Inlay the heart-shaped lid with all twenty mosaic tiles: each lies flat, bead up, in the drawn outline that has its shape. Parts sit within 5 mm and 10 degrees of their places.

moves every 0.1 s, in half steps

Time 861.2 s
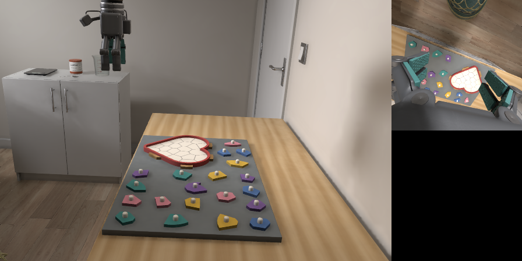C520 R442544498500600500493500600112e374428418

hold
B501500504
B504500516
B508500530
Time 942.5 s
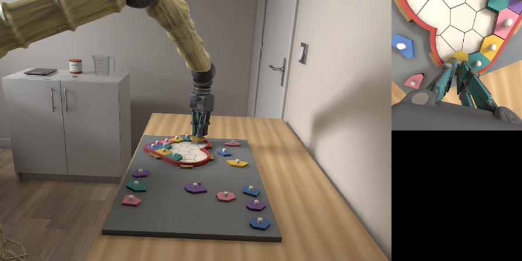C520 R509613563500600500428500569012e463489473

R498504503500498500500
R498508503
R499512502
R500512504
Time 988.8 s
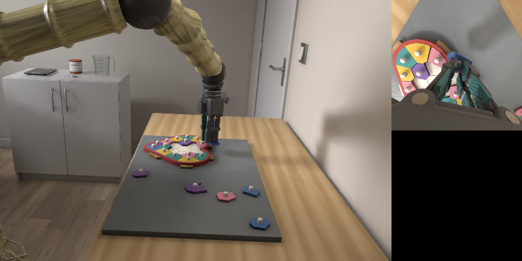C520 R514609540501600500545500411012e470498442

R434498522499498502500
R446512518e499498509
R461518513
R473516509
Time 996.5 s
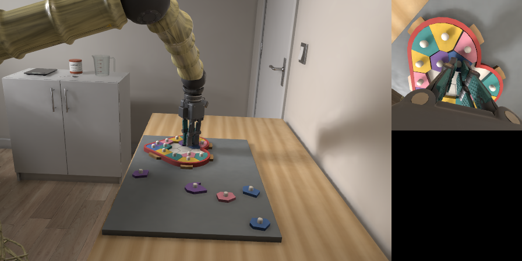C520 R500616546500600500555500417012e469497447

R500502504500500500510
R499502502500500500506
hold
hold
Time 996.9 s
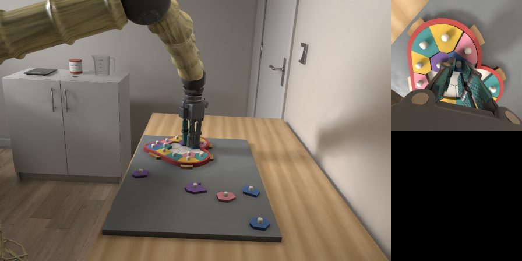C520 R500617546500600500555500417018e470497448

hold
R500484500
R499472497500500500512
R498470489501502498500e496488476
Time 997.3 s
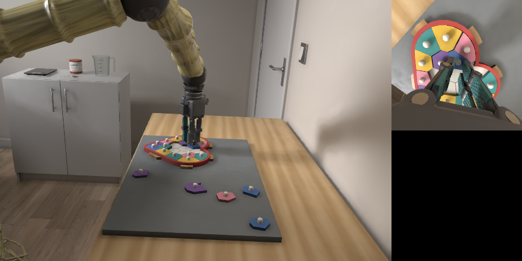C520 R500613546500600500555500417026e469496447

R498478473500504500500
R500482448500508500500
R501482425500512500500
R500488400500516500500
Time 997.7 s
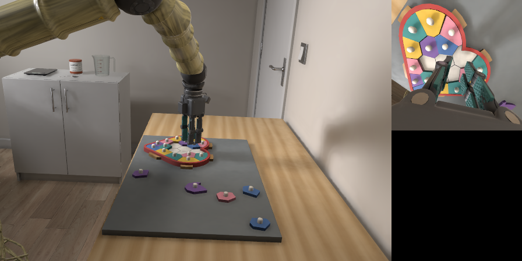C520 R500609532501600501549500413030e467492435

R501494384500518500500e484490395
R501498375499520502500e481498386
R502498371499520502500e476502382
R500500374499520502500e469504385
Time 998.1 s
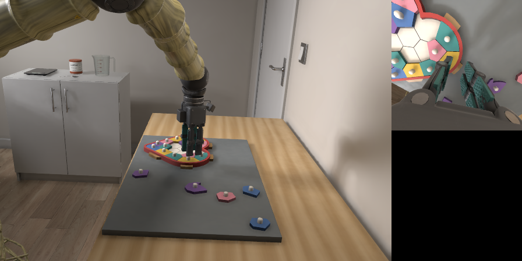C520 R500608504500600501535501406030e463491410

R499500379497518501500e466510390
R499502386497518501500
R501504398497516501500
R501514417497514501500
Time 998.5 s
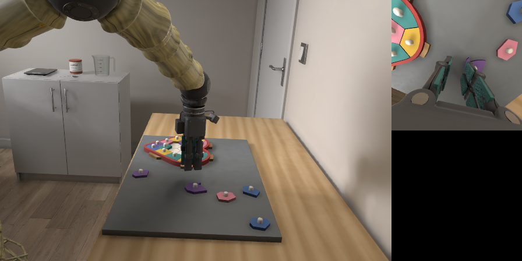C520 R500609480500600501523501403030e455494387

R500522436498510499500e481524445
R500522452500508500500
R501518465
R501512479497502501500
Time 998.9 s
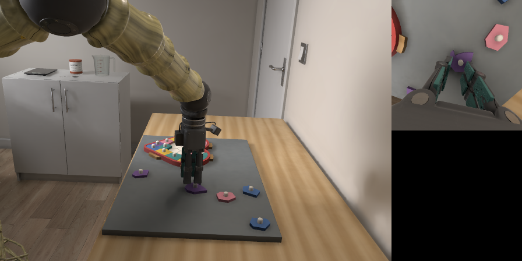C520 R500614470500600501518501402030e451498377

R499506490
R499502497498502499500
hold
R499498502500500500500
R499498502
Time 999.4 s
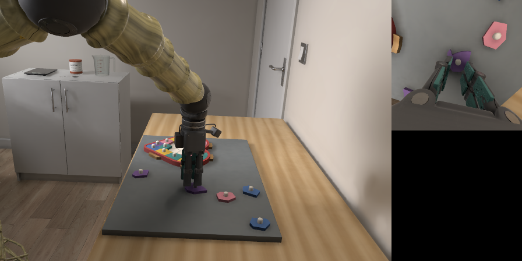C520 R500615470500600500517500402030e451499377

R499500502
R498508499
R497516498
R498518499
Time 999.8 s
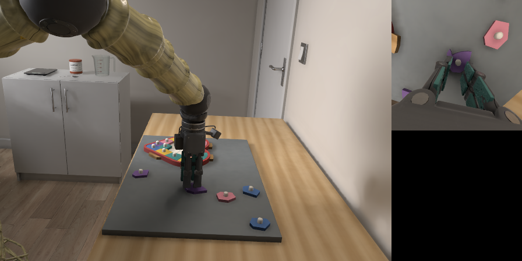C520 R500617469500600500517500402030e451499377

R499512502500500500492
R499506502
hold
hold
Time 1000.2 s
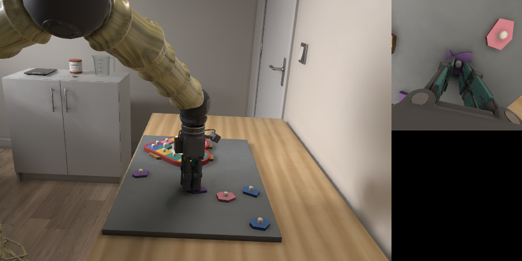C520 R500619469500600500517500402022e452499378

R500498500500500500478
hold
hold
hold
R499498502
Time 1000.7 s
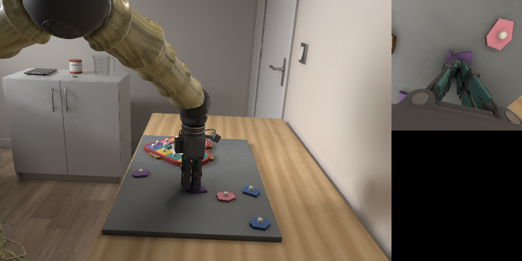C520 R500619469500600500517500402012e452499378

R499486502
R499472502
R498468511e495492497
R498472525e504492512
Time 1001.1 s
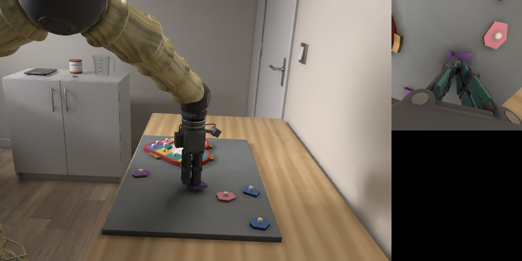C520 R500614470500600500517500402012e451498377

R501476546500502500500
R503480566
R500482585500502500500
R500484600500504500500e533476590
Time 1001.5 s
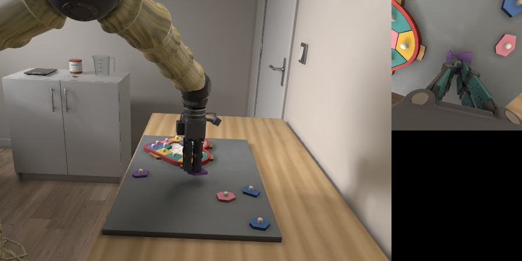C520 R500609484500600500516500401012e456493389

R501490605e533482597
R502496608501502498500e531488600
R502500608501504498500e527492598
R501500605e524496596
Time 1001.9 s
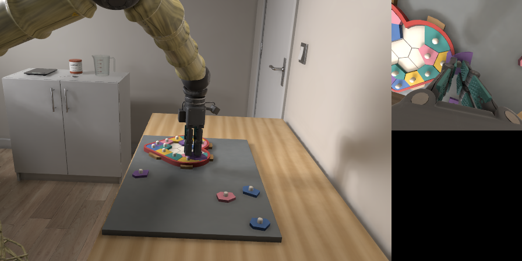C520 R501608508500600499513499401012e463489412

R502502596503502499500e518500587
R502504587503502499500e514504578
R502506570e511508564
R503510554500502500500e509508553
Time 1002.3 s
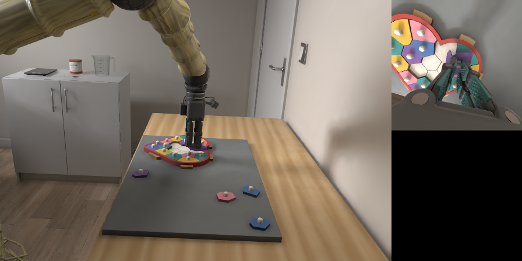C520 R502609527500600500512500401012e466490430

R502512542e507510540
R501510529501502498500
R501508517
R499508509
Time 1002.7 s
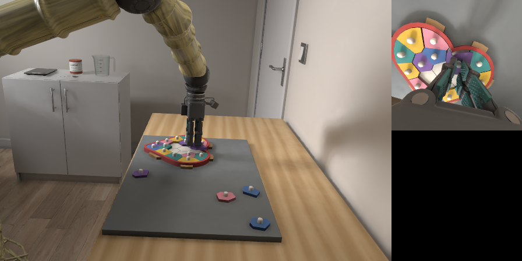C520 R502612534500600500511500401012e467492437

R498508503
R500506500
R500502500
hold
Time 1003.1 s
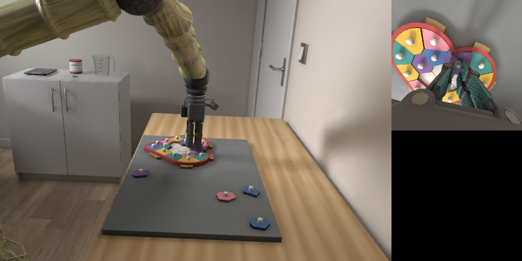C520 R502613534500600500511500401012e468492438

R497500501
hold
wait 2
R499502502
R499504502
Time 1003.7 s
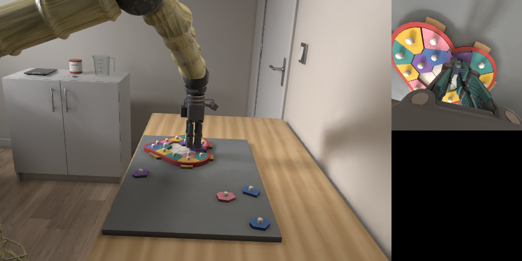C520 R502614534500600500511500401012e468492438

R499506502
R499506502
R499506502
R500504500
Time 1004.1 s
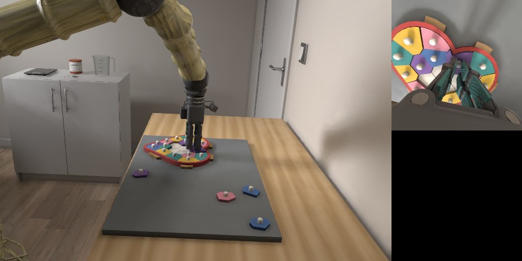C520 R502615535500600500511500401012e468493439

R500502500
hold
hold
R500504500
R500506500
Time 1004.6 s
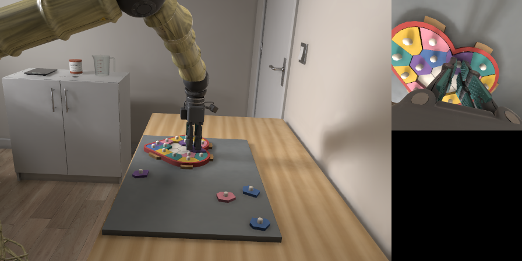C520 R502616535500600500511500401012e468493439

R500504500
R500502500500500500510
R498500499500500500506
R497500501
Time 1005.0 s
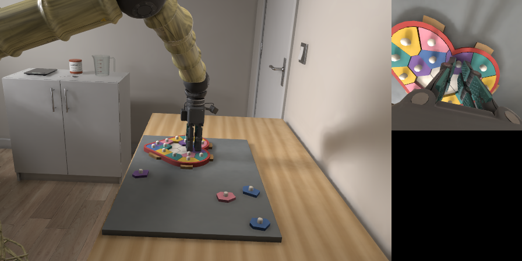C520 R502617534500600500511500401018e468494439

R499500502
R500498500
R500484500
R501472498500500500512
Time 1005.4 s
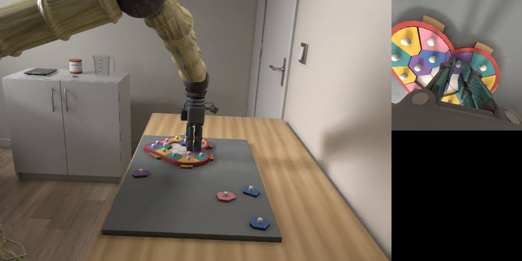C520 R502616534500600500511500401018e468493439

R504470490
R512476477e498498470
R526482455
R539484432
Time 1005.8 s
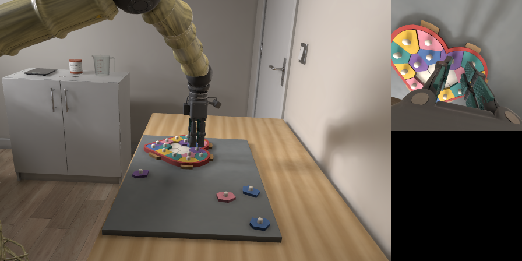C520 R506610529500600500511500401030e467492432

R548488414500498500500
R555494402e494516420
R561498394e493524417
R564500389e490522420
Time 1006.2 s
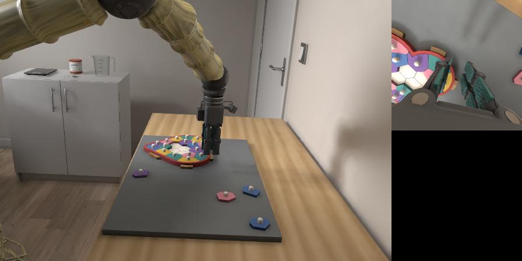C520 R517608508500600500512500401030e465494415

R564500389500498500500e488520426
R561500394e486520432
R556500405e488520445
R549504415e490520456
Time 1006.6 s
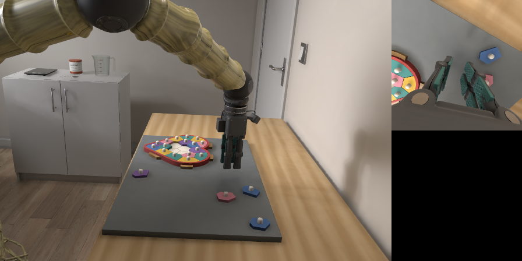C520 R531609484500600501513501401030e462499399

R541514429e494520468
R531522444498498499500e498520477
R521522459
R516516472
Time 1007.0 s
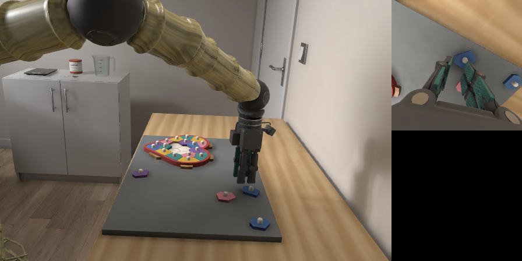C520 R538613470500600500513500401030e461503393

R510510485
R505506492
hold
hold
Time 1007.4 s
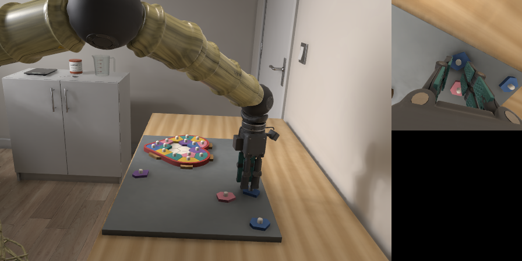C520 R540615468500600500513500401030e462505393

hold
R499510497
R500518493
R500518496
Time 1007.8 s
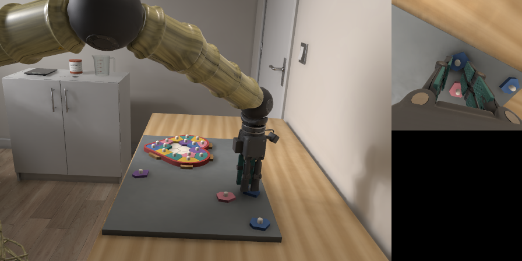C520 R540617467500600500513500401030e462505393

R500512500500500500492
hold
R499500502
R499500502
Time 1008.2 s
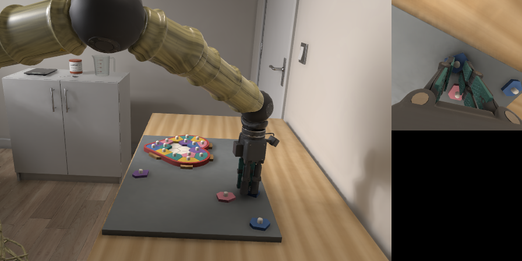C520 R540619467500600500513500401022e462506394

R499500502500500500478
hold
hold
hold
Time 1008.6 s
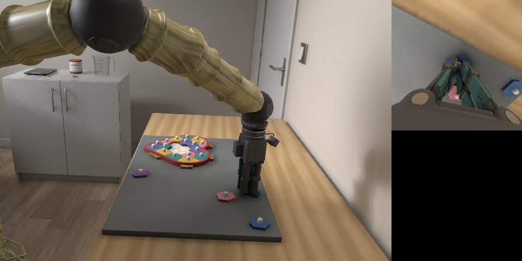C520 R540619467500600500513500401012e462506394

R499496502
R499486502
R497472501
R492466509500506500500
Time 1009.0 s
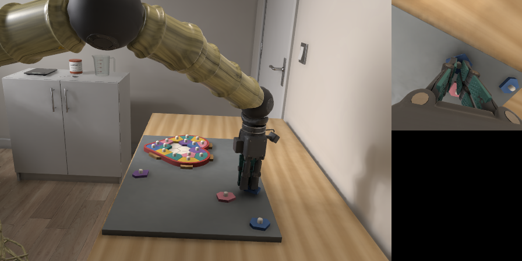C520 R540615467500600500513500401012e462505393

R484468521500514500500
R471474538500526500500e498480511
R456478557500538500500e500476519
R445482574499550502500e504468538
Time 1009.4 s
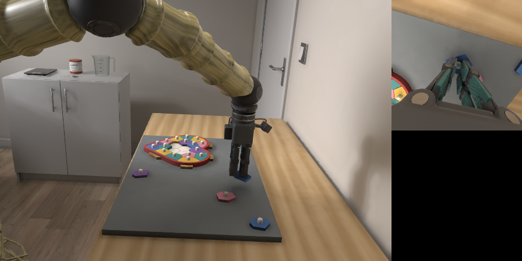C520 R533610477500600500489500401012e461500395

R438484586499560502500e505460551
R432490594500564500500e504458560
R429494597500564500500e505458567
R429496597500566500500e504458576
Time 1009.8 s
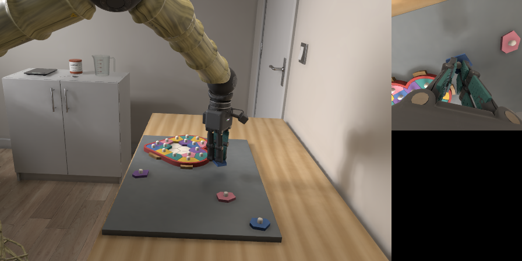C520 R518608498501600500443500418012e462490408

R430500595502566501500e502458582
R431502593501564503500e500462585
R433500590499562502500e498464589
R439502584500558500500e493466586
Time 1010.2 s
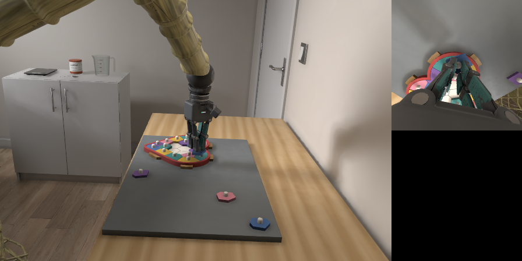C520 R503609519500600499411500454012e462481428

R445502574502552501500e491470577
R455506559502542501500e492480564
R464510548500534500500e494486558
R475512536500526500500e495492544
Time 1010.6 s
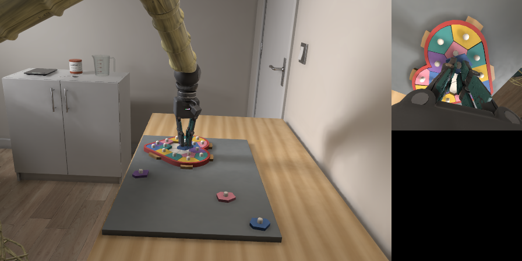C520 R494610532500600500401500484012e460476444

R480510528500518500500e497496531
R488510516500510500500e498500518
R493508507502506501500
R498506503
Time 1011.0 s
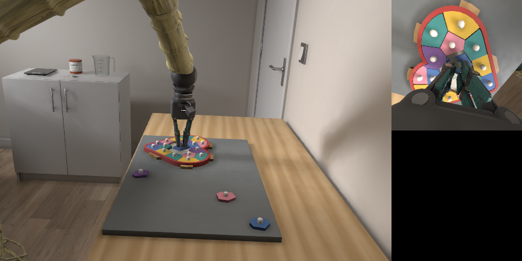C520 R492612535500600500400500491012e460476449

R499506502
hold
R500502500
hold
hold
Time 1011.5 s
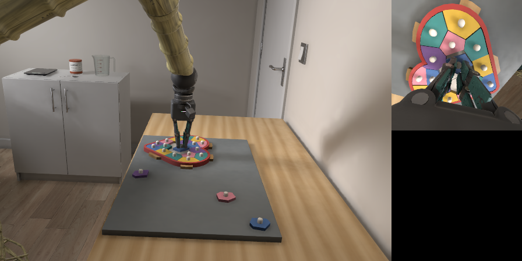C520 R492613535499600500400500491012e460477449

hold
R501500498
hold
R501502498
R500506500
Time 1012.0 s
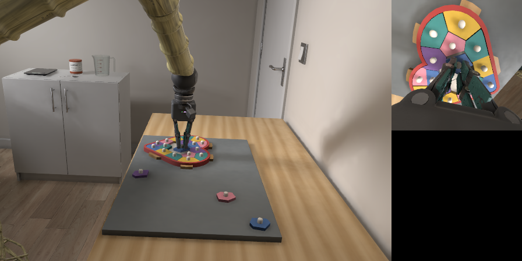C520 R492614534499600500400500491012e460477449

R500508500
R500508500
R501508498
R503508495
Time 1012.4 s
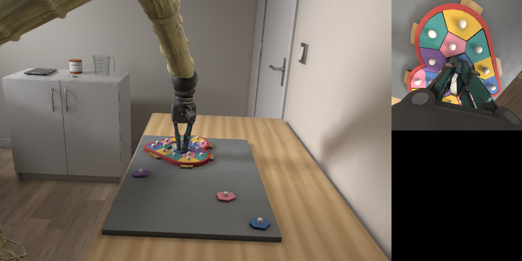C520 R492616534499600500400500491012e461478450

hold
R499502497498500499510
R498500499498500499506
hold
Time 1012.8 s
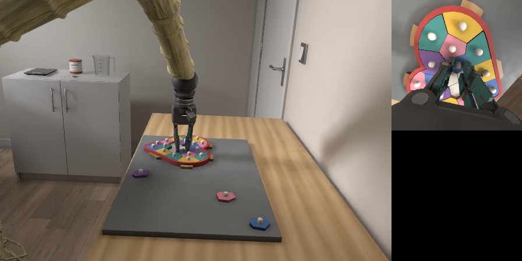C520 R493617533500600500400500491022e461478450

R500500500
R500498500
R500486500
R498472499500498500512
